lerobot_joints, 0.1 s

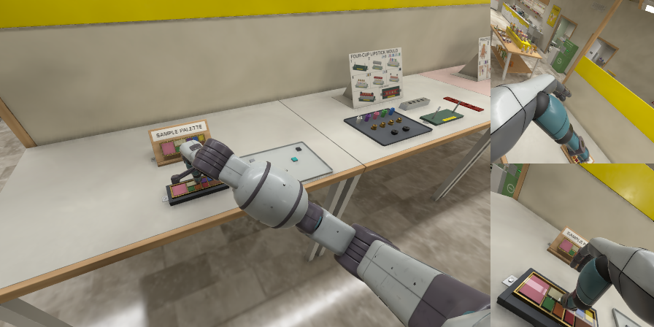R joints 60 27 -38 111 8 -73 40, 800 -80 64, 34 3 -94, 93 9 35, 68, tips 22 14 153, 30 102 155, 6 102 155. L joints 125 43 -56 135 48 -115 149, 620 100 581, 76 -48 -44, -53 -85 0, 119, tips 21 14 152, 30 -130 154, 6 -130 154. Torso joints 450. Head -23 40. Camera 209 -33 565, 70 -30 -64, -39 -92 0
{"right_j1.pos": 59.7, "right_j2.pos": 26.9, "right_j3.pos": -37.9, "right_j4.pos": 110.9, "right_j5.pos": 8.2, "right_j6.pos": -72.9, "right_j7.pos": 40.1, "right_grip.pos": 57, "right_thumb_x.pos": 21.6, "right_thumb_y.pos": 13.9, "right_thumb_z.pos": 153.2, "right_index_x.pos": 30.3, "right_index_y.pos": 102.1, "right_index_z.pos": 154.6, "right_middle_x.pos": 5.7, "right_middle_y.pos": 102.0, "right_middle_z.pos": 154.6, "left_j1.pos": 124.8, "left_j2.pos": 42.5, "left_j3.pos": -56.1, "left_j4.pos": 135.4, "left_j5.pos": 48.1, "left_j6.pos": -114.8, "left_j7.pos": 148.8, "left_grip.pos": 100, "left_thumb_x.pos": 21.4, "left_thumb_y.pos": 13.5, "left_thumb_z.pos": 151.9, "left_index_x.pos": 29.9, "left_index_y.pos": -129.6, "left_index_z.pos": 153.6, "left_middle_x.pos": 5.8, "left_middle_y.pos": -130.1, "left_middle_z.pos": 154.5, "t1.pos": 449.6, "pan.pos": -22.8, "tilt.pos": 40.2}

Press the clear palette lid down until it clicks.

{"right_j1.pos": 59.3, "right_j2.pos": 26.8, "right_j3.pos": -38.1, "right_j4.pos": 110.4, "right_j5.pos": 7.8, "right_j6.pos": -72.1, "right_j7.pos": 40.1, "right_grip.pos": 58, "right_thumb_x.pos": 20.8, "right_thumb_y.pos": 13.0, "right_thumb_z.pos": 153.2, "right_index_x.pos": 30.3, "right_index_y.pos": 101.7, "right_index_z.pos": 154.7, "right_middle_x.pos": 5.7, "right_middle_y.pos": 102.1, "right_middle_z.pos": 154.6, "left_j1.pos": 124.8, "left_j2.pos": 42.5, "left_j3.pos": -56.2, "left_j4.pos": 135.2, "left_j5.pos": 48.0, "left_j6.pos": -114.6, "left_j7.pos": 148.7, "left_grip.pos": 100, "left_thumb_x.pos": 21.3, "left_thumb_y.pos": 13.5, "left_thumb_z.pos": 151.9, "left_index_x.pos": 29.9, "left_index_y.pos": -129.5, "left_index_z.pos": 153.6, "left_middle_x.pos": 5.8, "left_middle_y.pos": -130.1, "left_middle_z.pos": 154.5, "t1.pos": 449.4, "pan.pos": -22.8, "tilt.pos": 40.2}
